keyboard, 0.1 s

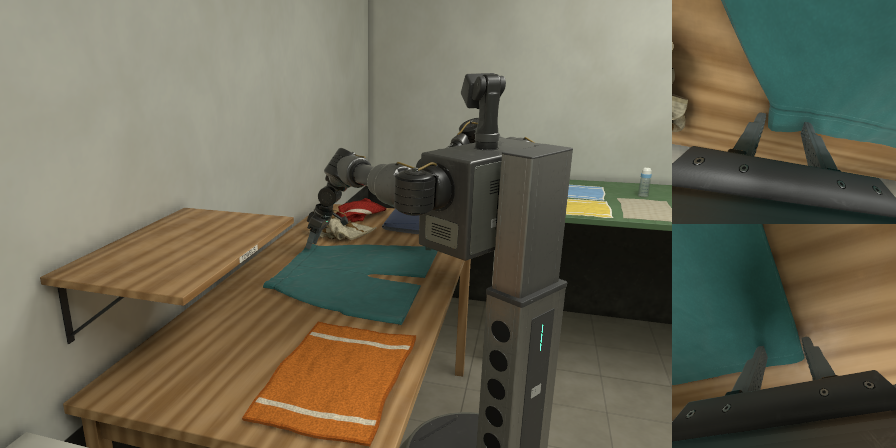R 337 738 2024, 1 100 0, 34 0 94, 50. L -104 734 2051, -35 93 12, -34 0 -94, 50. Base. Camera 765, -1 31 95, 100 2 0

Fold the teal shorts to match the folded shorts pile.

R> f3 L> f3
